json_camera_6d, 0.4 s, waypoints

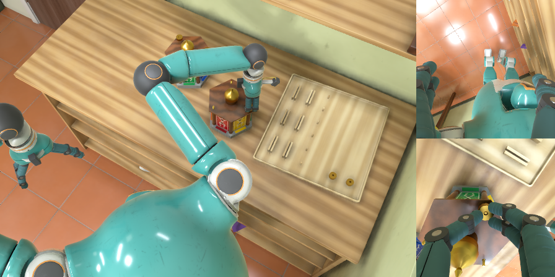R 139 -115 1288, 4 49 87, 5 87 -49, 6, tips 0 -12 146, 12 12 147, -12 11 146. L -392 72 966, 3 45 89, 88 -43 19, 126, tips 0 75 145, 12 -74 147, -12 -74 147. Base. Camera 1257, -3 -45 -89
{"right": {"position": [0.139, -0.115, 1.288], "rotation": [0.998, -0.064, -0.011, 0.051, 0.870, -0.490], "gripper": 0.006, "thumb": [0.000, -0.012, 0.146], "index": [0.012, 0.012, 0.147], "middle": [-0.012, 0.011, 0.146]}, "left": {"position": [-0.392, 0.072, 0.966], "rotation": [-0.470, -0.782, 0.409, 0.882, -0.432, 0.186], "gripper": 0.126, "thumb": [0.000, 0.075, 0.145], "index": [0.012, -0.074, 0.147], "middle": [-0.012, -0.074, 0.147]}, "base": [0.000, 0.000, 0.000]}

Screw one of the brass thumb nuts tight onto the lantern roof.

{"right": {"position": [0.139, -0.113, 1.291], "rotation": [0.615, 0.695, -0.374, -0.789, 0.542, -0.290], "gripper": 0.006, "thumb": [0.000, -0.012, 0.146], "index": [0.012, 0.012, 0.147], "middle": [-0.012, 0.011, 0.147]}, "left": {"position": [-0.392, 0.071, 0.966], "rotation": [-0.470, -0.782, 0.409, 0.882, -0.432, 0.187], "gripper": 0.126, "thumb": [0.000, 0.075, 0.145], "index": [0.012, -0.074, 0.147], "middle": [-0.012, -0.074, 0.147]}, "base": [0.000, 0.000, 0.000]}
